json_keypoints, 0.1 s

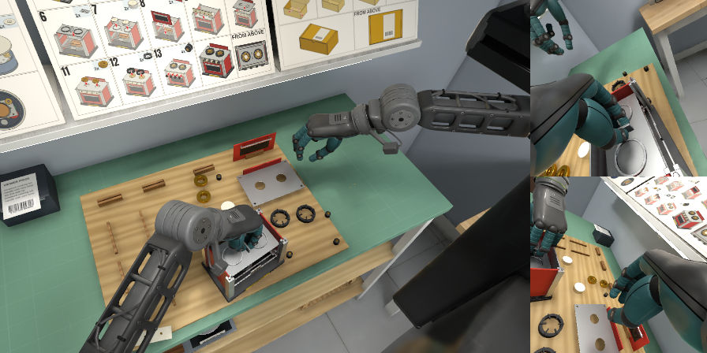R 471 -192 212, 18 20 -96, 62 74 27, 15, tips 15 32 125, 24 62 125, 7 62 125, -10 40 66. L 390 18 115, -3 -9 -100, -15 98 -9, 1, tips 15 -36 124, 23 -52 125, 6 -53 125, -11 -43 56. Base. Camera 113 222 798, 48 -39 -79, -55 -83 9
{"right": {"points": [449.3, -215.6, 327.5, 460.0, -204.6, 207.3, 481.5, -178.9, 216.5], "thumb": [14.8, 32.1, 124.7], "index": [24.2, 61.6, 125.4], "middle": [6.7, 62.0, 125.3], "ring": [-9.9, 40.2, 65.8]}, "left": {"points": [393.3, 28.8, 234.9, 388.3, 28.2, 114.5, 391.5, 7.4, 116.3], "thumb": [14.8, -36.4, 123.9], "index": [23.5, -51.6, 124.7], "middle": [5.7, -53.3, 125.4], "ring": [-10.7, -42.9, 55.6]}, "base": [0.0, 0.0, 0.000]}

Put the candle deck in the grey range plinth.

{"right": {"points": [449.4, -215.6, 327.6, 459.8, -204.7, 207.2, 481.7, -178.7, 216.6], "thumb": [14.6, 32.2, 124.6], "index": [24.2, 61.7, 125.4], "middle": [6.7, 62.1, 125.3], "ring": [-9.9, 40.2, 65.9]}, "left": {"points": [393.4, 29.5, 234.8, 387.6, 33.6, 114.0, 392.2, 3.5, 116.6], "thumb": [14.8, -30.9, 123.8], "index": [24.0, -58.6, 125.1], "middle": [5.7, -59.3, 125.4], "ring": [-10.7, -42.7, 55.7]}, "base": [0.1, 0.1, 0.000]}
